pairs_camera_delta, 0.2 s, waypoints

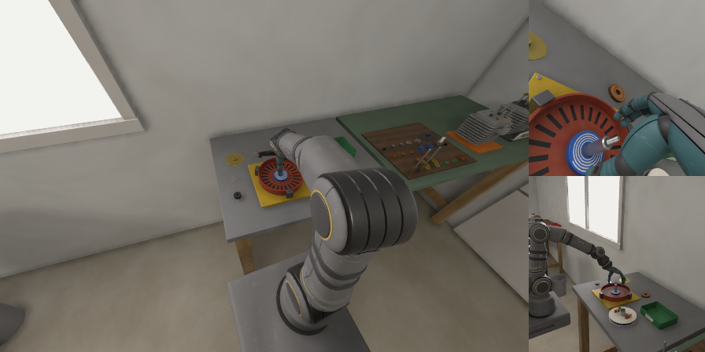R 63 -44 709, 0 66 75, 20 -74 64, 66, tips 13 0 105, 18 79 105, 3 79 105. Base. Camera 593, 0 -66 -75

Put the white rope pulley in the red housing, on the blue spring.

position x=+10 y=-34 z=-41 rotation rx=-0.3 ry=-1.0 rz=-1.1 grip=+2 thumb thumb_x=+0 thumb_y=-1 thumb_z=+0 index index_x=+0 index_y=+1 index_z=+0 middle middle_x=+0 middle_y=+1 middle_z=+0 | base forward=+0 left=+0 turn_left=+0.0
